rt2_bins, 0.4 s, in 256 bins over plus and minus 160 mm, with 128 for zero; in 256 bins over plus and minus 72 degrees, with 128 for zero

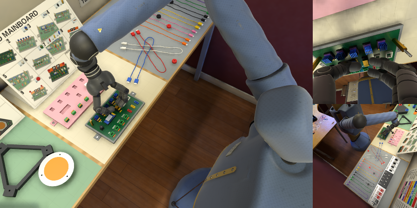R 627 26 776, -47 2 -88, -24 -96 11, 16, tips 0 -20 159, 15 19 160, -15 18 160. Base. Camera 233 352 1618, 27 -44 -85, -83 -56 3

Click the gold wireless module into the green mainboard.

0 125 127 130 126 113 127 229 128 128 128 128 128 128 128 128 128 128 128 128
